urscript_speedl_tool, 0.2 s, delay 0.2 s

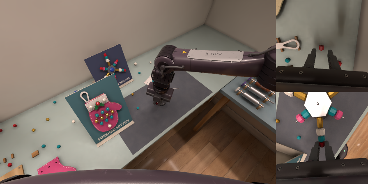R 98 590 353, 0 100 0, 92 0 -40, 13. L -741 664 167, 0 100 0, -44 0 90, 30. Base. Head 2 54. Camera 1507, 0 82 58, 100 0 0

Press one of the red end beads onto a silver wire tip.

speedl(in_tool([0.005, -0.001, 0.000, 0.00, 0.00, 0.00]), a=5) # right
rq_move(189) # right
speedl(in_tool([-0.003, -0.005, 0.059, 0.02, 0.00, -0.04]), a=5) # left
rq_move(185) # left
set_base([0.000, 0.000, 0.00])
set_head([0.00, 0.00])
